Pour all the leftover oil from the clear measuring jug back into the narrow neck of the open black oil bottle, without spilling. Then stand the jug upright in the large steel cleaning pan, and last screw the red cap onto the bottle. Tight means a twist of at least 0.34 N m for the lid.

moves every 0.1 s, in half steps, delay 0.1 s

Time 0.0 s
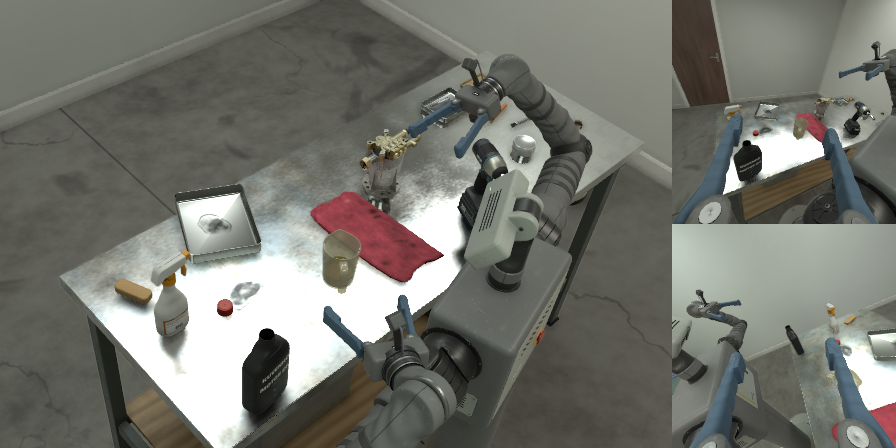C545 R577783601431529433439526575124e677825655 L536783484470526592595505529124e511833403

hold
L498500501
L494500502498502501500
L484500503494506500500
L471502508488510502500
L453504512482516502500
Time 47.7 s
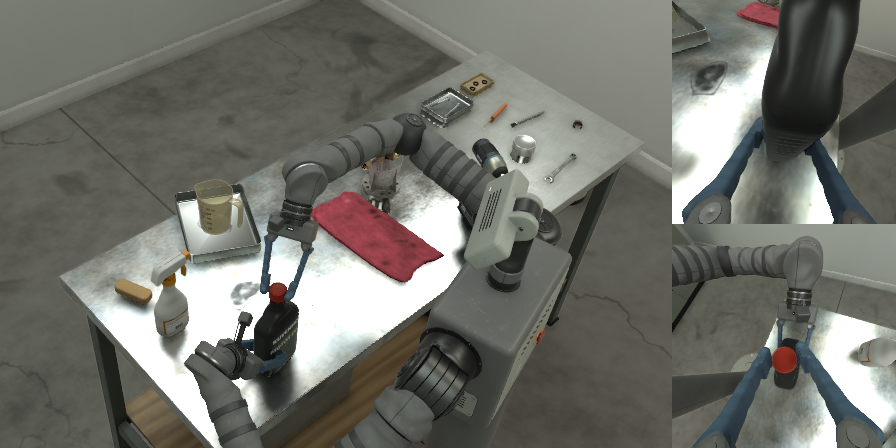C545 R497840536483582445405500530038e567800630 L495889535545564562581500441054e509874429

R502502499
hold
R500506500
R500508500
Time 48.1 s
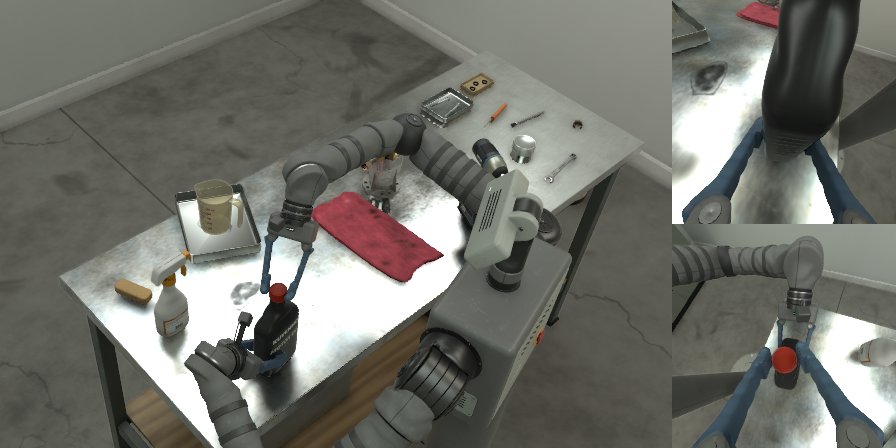C545 R497840536483582445405500530038e567800630 L495889535545564562581500441054e509874429

R501510502
R500510500
R501510502
R500512500
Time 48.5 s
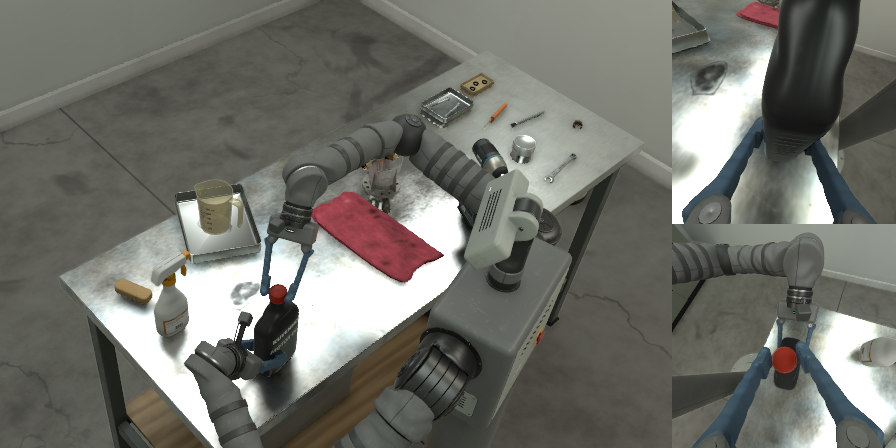C545 R497842536483582445405500530038e567801630 L495889535545564562581500441054e509874429

R500512500
R500512500
R500512500
R500510500
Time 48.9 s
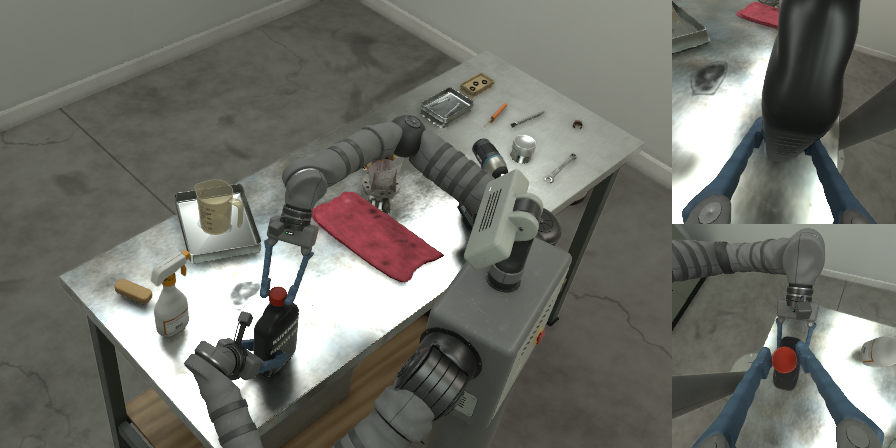C545 R497844536483582445405500530038e567802631 L495889535545564562581500441054e509874429

R500510500
R500510500
R500510500
R502510499
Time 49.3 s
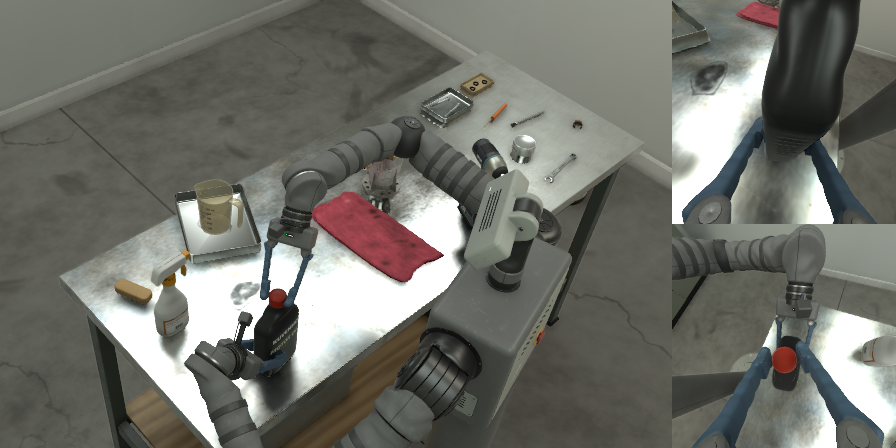C545 R497845536483582445405500530038e567803631 L495889535545564562581500441054e509874429

R502510499
R502510499
R500500500500500500500 L500500500
hold
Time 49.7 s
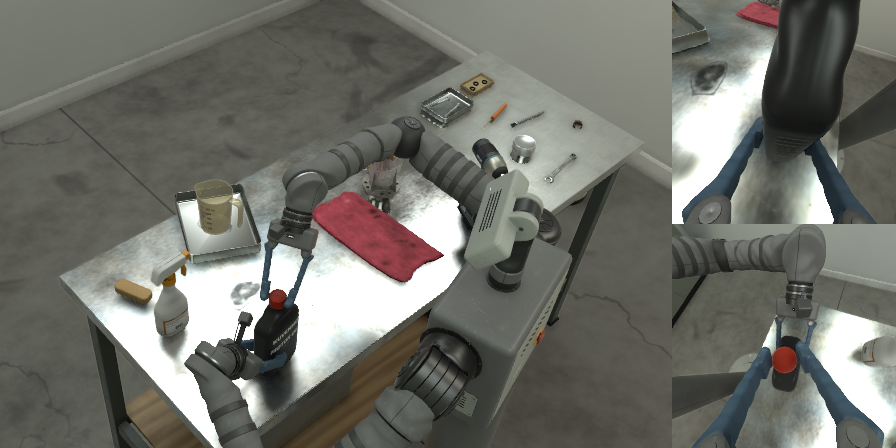C545 R497846536482582445405499530038e567803631 L495889535545564562581500441054e509874429

hold
hold
hold
hold
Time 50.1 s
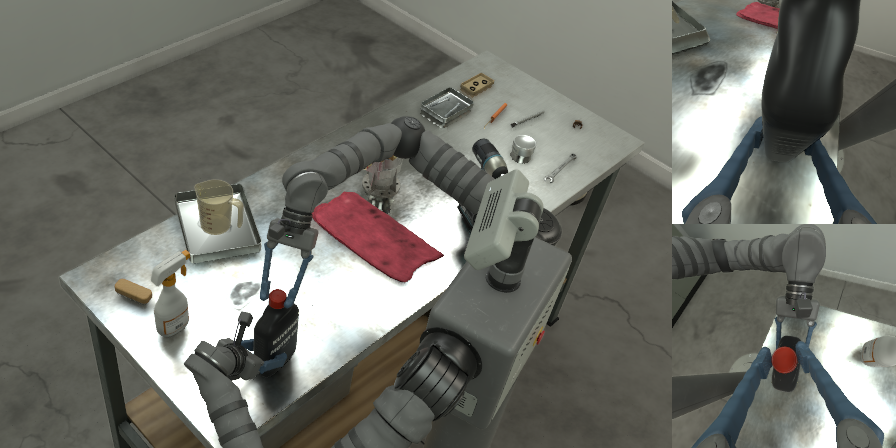C545 R497846536482582445405500530038e567803631 L495889535545564562581500441054e509874429

R501500502500500500518
hold
hold
hold
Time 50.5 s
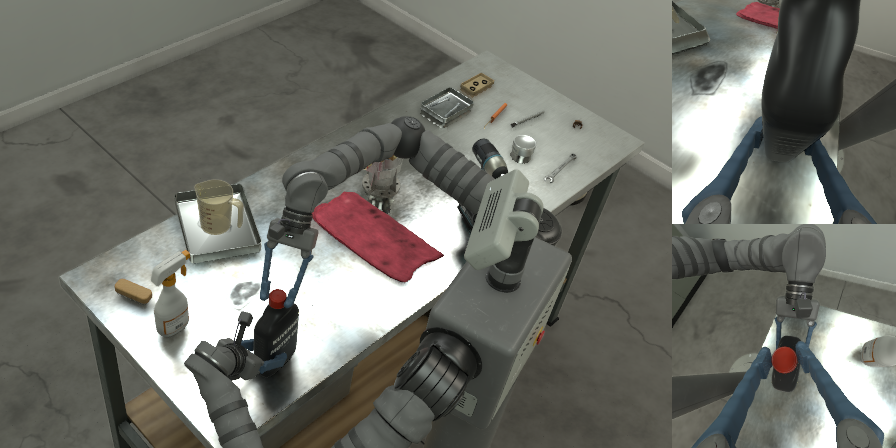C545 R497846536482582445405500530042e567803631 L495889535545564562581500441054e509874429

hold
hold
R502500499502500499500
R500502500511500496500
